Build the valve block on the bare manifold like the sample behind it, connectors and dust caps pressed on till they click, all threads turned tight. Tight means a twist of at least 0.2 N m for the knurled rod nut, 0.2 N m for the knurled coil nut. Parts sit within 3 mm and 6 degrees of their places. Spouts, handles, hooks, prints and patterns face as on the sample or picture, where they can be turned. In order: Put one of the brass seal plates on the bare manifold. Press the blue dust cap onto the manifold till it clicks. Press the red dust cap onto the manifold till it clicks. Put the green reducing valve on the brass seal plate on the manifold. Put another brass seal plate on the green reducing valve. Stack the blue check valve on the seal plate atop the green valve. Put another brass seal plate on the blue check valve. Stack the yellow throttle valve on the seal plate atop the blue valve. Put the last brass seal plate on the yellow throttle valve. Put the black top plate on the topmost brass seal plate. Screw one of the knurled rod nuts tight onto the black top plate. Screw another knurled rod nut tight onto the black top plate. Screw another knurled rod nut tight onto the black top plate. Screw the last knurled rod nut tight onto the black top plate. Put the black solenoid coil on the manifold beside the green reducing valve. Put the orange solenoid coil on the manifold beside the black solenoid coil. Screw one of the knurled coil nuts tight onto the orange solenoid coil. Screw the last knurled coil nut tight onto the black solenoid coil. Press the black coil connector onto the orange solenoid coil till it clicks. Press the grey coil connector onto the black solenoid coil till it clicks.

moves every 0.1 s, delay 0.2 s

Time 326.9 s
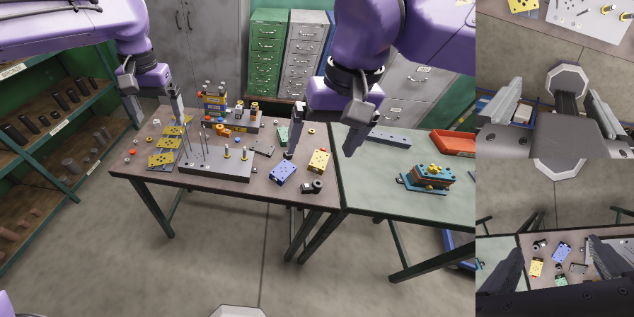C548 R538568316500600500400500507094e602524263 L451577350500600500600500493094e409521277

hold
R500500501
R501500504502500500500
R501500509505501500500
R502500516509501499500
R503500524513502499500
R504499533517502499500
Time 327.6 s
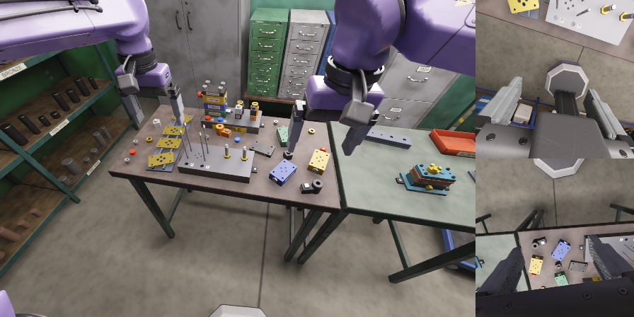C548 R538568318500600503400500508094e602524263 L451577350500600500600500493094e409521277

R505496541521502500500
R504492548526502500500
R503487553530502501500
R501480557533501502500
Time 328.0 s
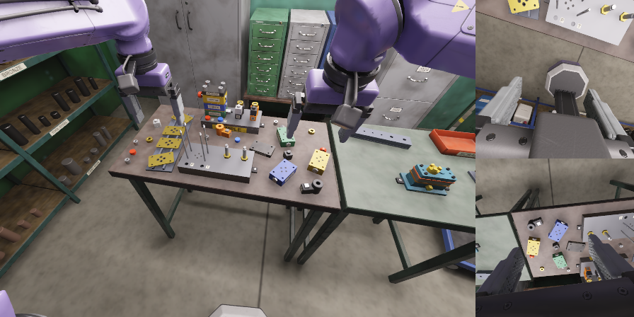C548 R539568329501598522400499510094e602524263 L451577350500600500600500493094e409521277

R498472560536499504500
R494464560539497505500
R490456558541495506500
R484449552543491507500
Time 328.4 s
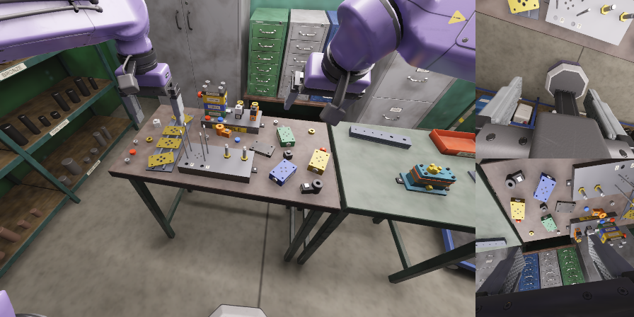C548 R539561348499584555401493509094e604526264 L451577350500600500600500493094e409521277

R478445545542487509500e509509501
R473446535540482509500e509510501
R469455526536478508500e510511502
R468469517530475507500e511513503
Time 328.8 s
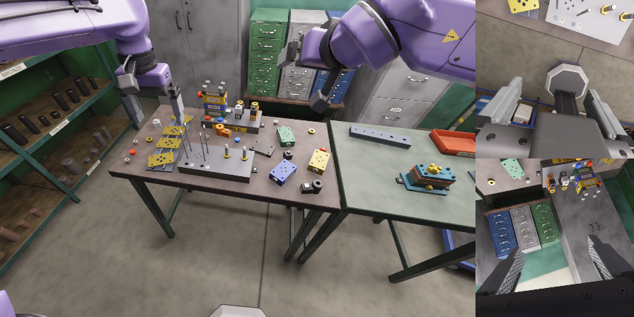C548 R534546364486550585402483494094e606528265 L451577350500600500600500493094e409521277

R467485509525472505500e511515504
R466498501520469503500e510516505
R464507491518466500500e509515505
R461511481516464498500e506513506
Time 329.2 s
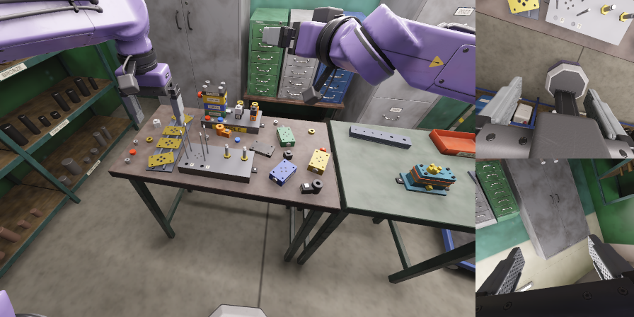C548 R524536370460519590409483462094e609532266 L451577350500600500600500493094e409521277

R457512470515461495500e503509506
R454511458515459491500e499505507
R453512448514457486500e494499507
R456517439512456481500e491495506
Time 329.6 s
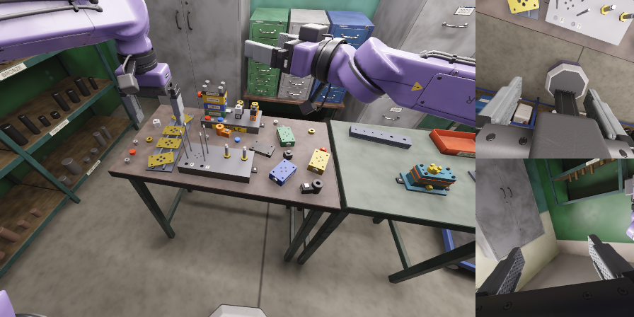C548 R511538364428505569431495428094e611535267 L451577350500600500600500493094e409521277

R464527436510456475500e489492506
R477539436507459469500e487491506
R493549442505462464500e487491506
R509557451504467459500e487491505
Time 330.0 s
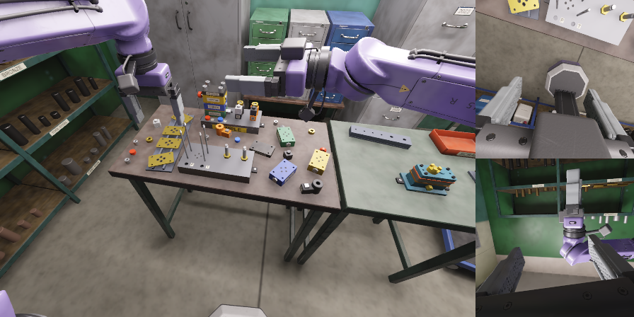C548 R498544346406516529473517405094e609535269 L451577350500600500600500493094e409521277

R525560462503473455500e486491505
R539559474503478452500e486491505
R551554485503484451500e486491504
R560547496504488451500e486491504
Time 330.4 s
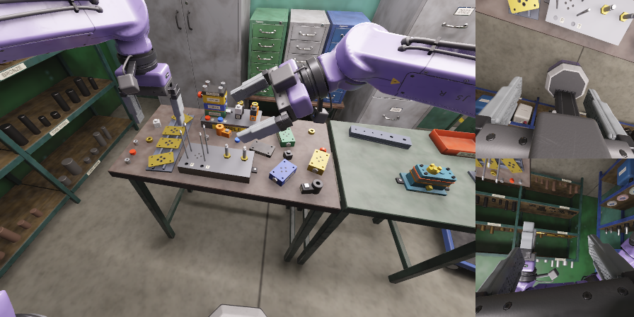C548 R500562330417556498518524405094e605532271 L451577350500600500600500493094e409521277

R566537505505493451500e487492504
R569526511506496453500e487492504
R570515516508499455500e488493503
R567505519509501458500e489493502
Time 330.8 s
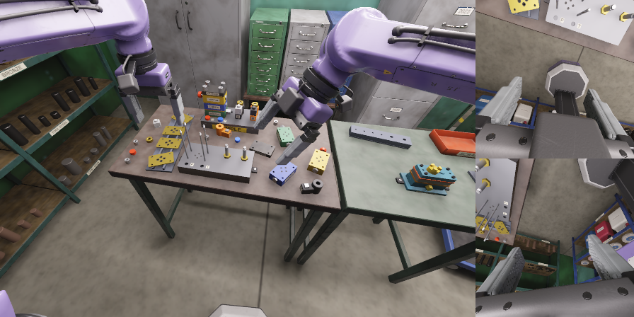C548 R519577329458590493540512409094e601530272 L451577350500600500600500493094e409521277

R563496521510503461500e489494502
R557489521511504464500e490494502
R551485519511504468500e491495501
R544482517510504472500e492495501
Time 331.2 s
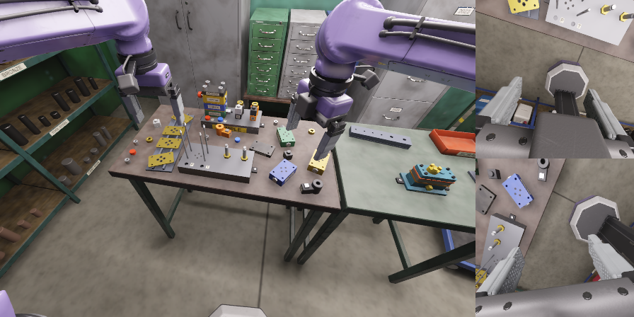C548 R540579335501600503542502409094e598528273 L451577350500600500600500493094e409521277

R536482514509503477500e493496501
R529483512508503481500e494497501
R522486509506502485500e496498501
R515489507504502490500e497498501
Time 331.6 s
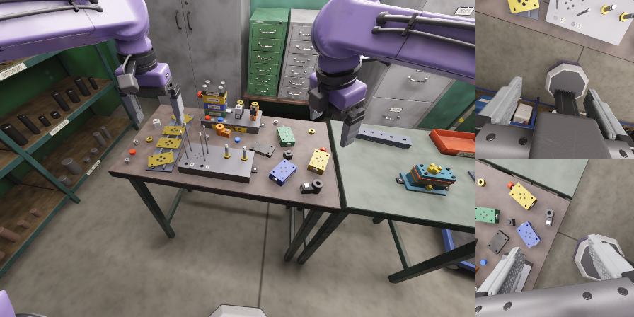C548 R554574340531594513539500408094e595526273 L451577350500600500600500493094e409521277

R508494504503501494500e498499501
R504497502
hold
hold
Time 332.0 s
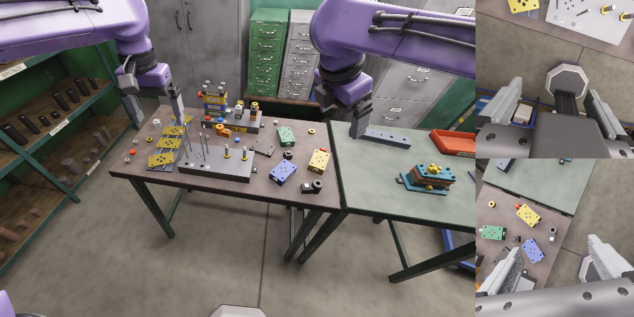C548 R559570342542589517537500407094e594526273 L451577350500600500600500493094e409521277

L500493500
L500487500
L500483500
L500484499
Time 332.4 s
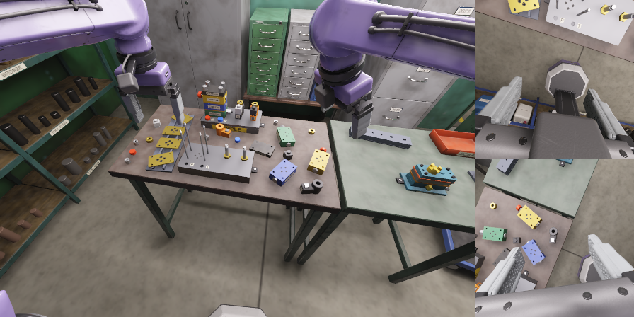C548 R559570342542589517537500407094e594526273 L451576350500600500600500493094e409521277

L500489499
hold
L500498500
hold
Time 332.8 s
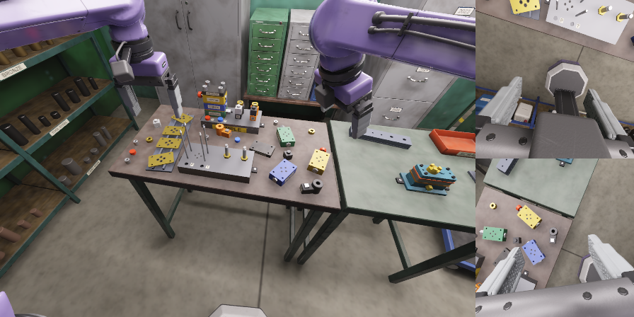C548 R559570342542589517537500407094e594526273 L451571350500600500600500493094e410519276

hold
hold
B500500503
B500500512
B500500527
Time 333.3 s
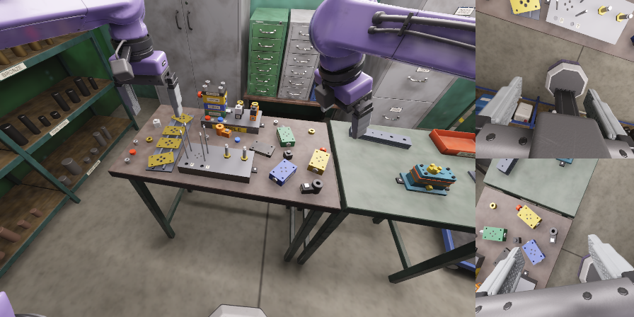C548 R559570342542589517537500407094e594526273 L451571350500600500600500493094e411519276

R498500500 L498500500 B500500541
B500500553
R496499500 L496500499 B500500562
B500500569
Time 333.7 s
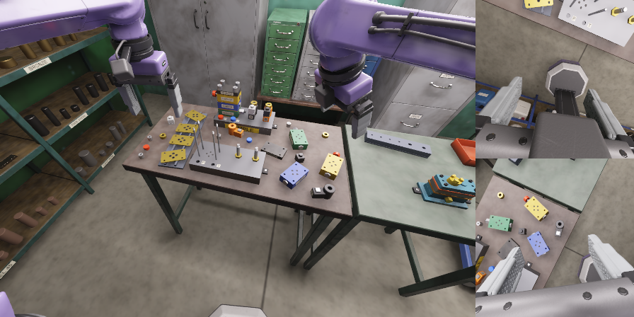C548 R559570342542589517537500407094e595526271 L451571350500600500600500493094e411519278

L499500499 B500500573
B500500575
R500500500 B500500575
B500500572
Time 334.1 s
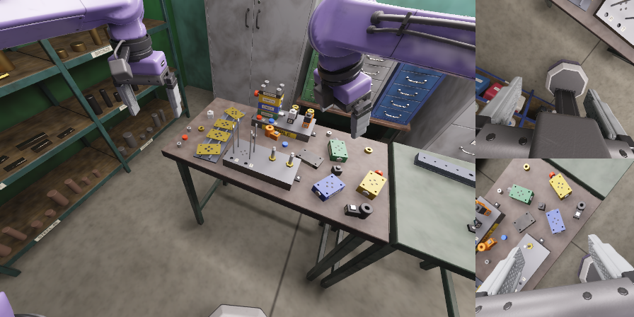C548 R559570342542589517537500407094e596526270 L451571350500600500600500493094e412519278

B500500566
B500500557
B500500546
R502500499 B500500533
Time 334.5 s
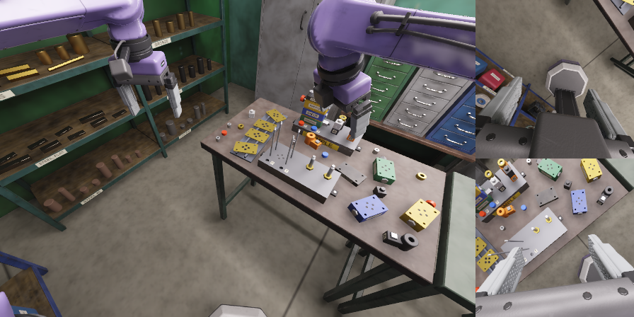C548 R559570343542589517537500407094e596526271 L451571350500600500600500493094e412519278

B500500520
R503500499 L503500500 B501500508
B507500501
B517500499
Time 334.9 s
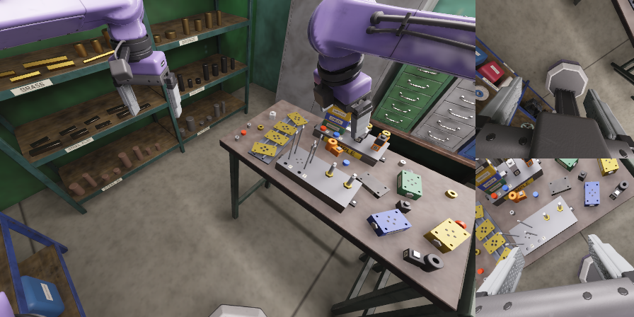C548 R559570343542589517537500407094e595526273 L451571350500600500600500493094e411519276

B528500499
R500503505499500500500 B538500499
B547500500
B554500500
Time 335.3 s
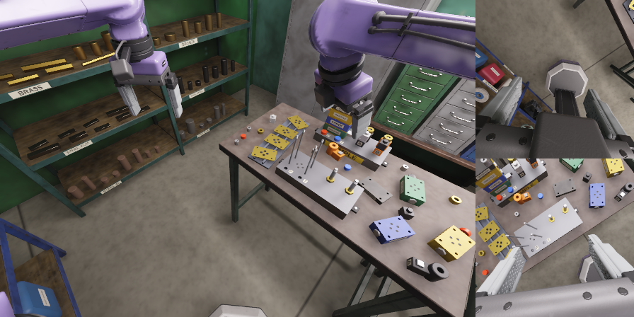C548 R559570343542589518537501407094e594526272 L451571350500600501600500493094e410519275

B560500500
B564500500
B567500500
B568500500
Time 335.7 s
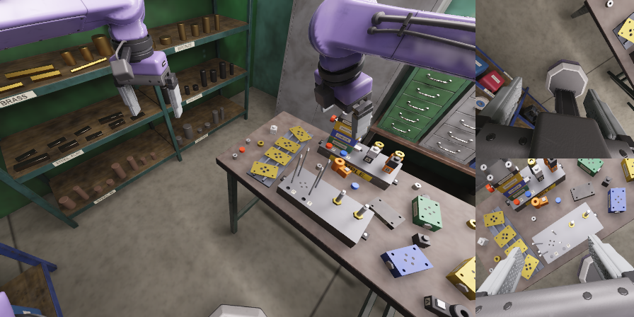C548 R559570342542589517537500407094e594526270 L451571350500600500600500493094e410519273

R500500501 L500500501 B568500500
B565500501
B560500500
B554500500
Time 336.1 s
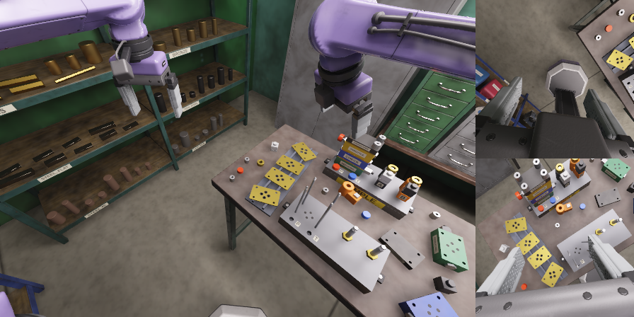C548 R559570342542589517537500407094e594526269 L451571350500600500600500493094e410519272

B547500500
B538500500
B528500500
B517500500
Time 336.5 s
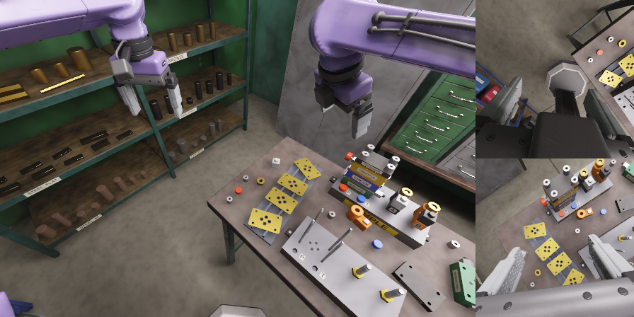C548 R559570342542589517537500407094e594526270 L451571350500600500600500493094e410519273

B507500500
B501500494
B500500482
B500500467
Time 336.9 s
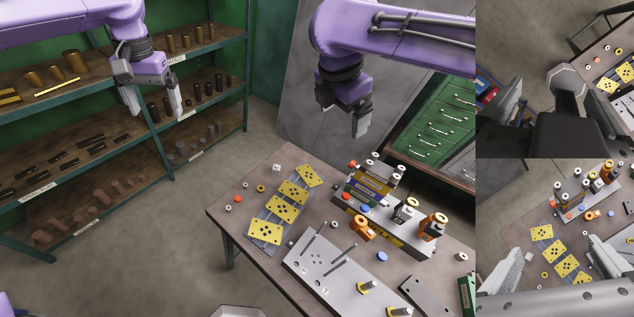C548 R559571342542589517537500407094e594526272 L451571350500600500600500493094e411519275

R503501501 L503501502 B500500455
B500500445
L503500501 B500500437
B500500430
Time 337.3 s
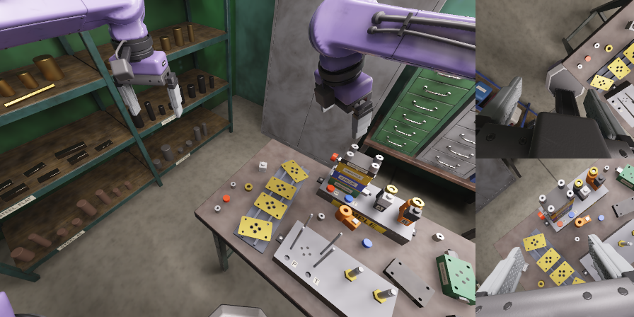C548 R559570342542589517537500407094e593526275 L451571350500600500600500493094e410519274

R501499498 B500500426
B500500423
L501500500 B500500424
B500500427
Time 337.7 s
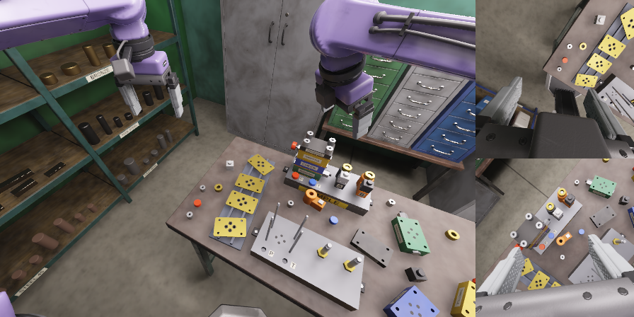C548 R559570342542589517537500407094e593526276 L452571350500600500600500493094e409519274

B500500432
B500500439
B500500448
L498500500 B500500459
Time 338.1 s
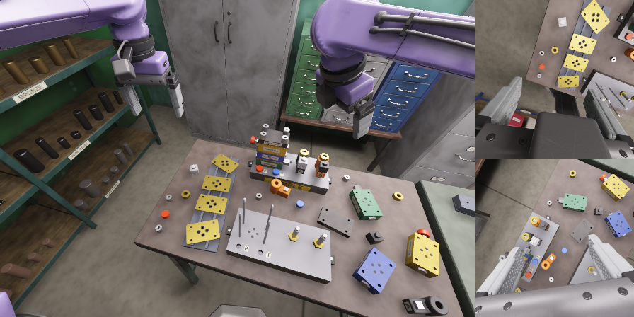C548 R559570342542589517537500407094e593526275 L452571350500600500600500493094e409519274

R498500500 L498500500 B500500472
L497500500 B500500485
R497500501 L497500499
hold
